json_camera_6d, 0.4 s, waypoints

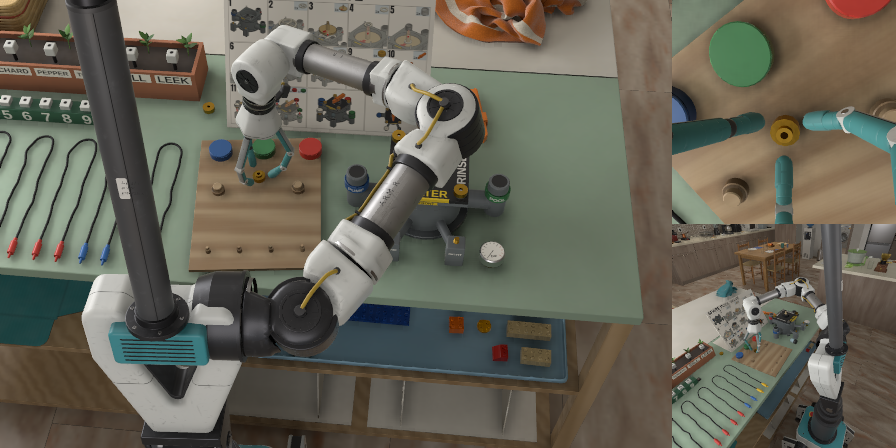R -155 -104 1765, -8 56 82, 46 75 -47, 37, tips 0 -25 199, 22 12 200, -22 13 200. Base. Camera 1411, -2 -57 -82
{"arm": {"position": [-0.155, -0.104, 1.765], "rotation": [0.885, -0.341, 0.317, 0.459, 0.753, -0.471], "gripper": 0.037, "thumb": [0.000, -0.025, 0.199], "index": [0.022, 0.012, 0.200], "middle": [-0.022, 0.013, 0.200]}, "base": [0.000, 0.000, 0.000]}

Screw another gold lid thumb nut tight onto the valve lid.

{"arm": {"position": [-0.155, -0.099, 1.772], "rotation": [0.885, -0.341, 0.318, 0.459, 0.754, -0.470], "gripper": 0.038, "thumb": [0.000, -0.025, 0.199], "index": [0.022, 0.012, 0.200], "middle": [-0.021, 0.012, 0.200]}, "base": [0.000, -0.001, 0.000]}
